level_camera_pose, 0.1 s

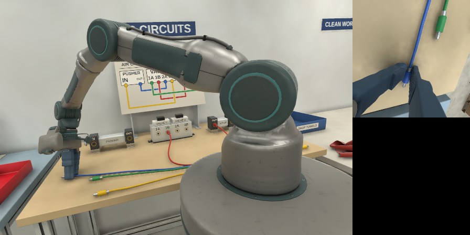R -429 359 659, 2 95 -33, 5 -33 -94, 12. Base. Camera 1230, -2 24 97, 100 8 0
R393590415502595467505467406012 B500500500

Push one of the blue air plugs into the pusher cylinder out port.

R393589415501595468503468405000
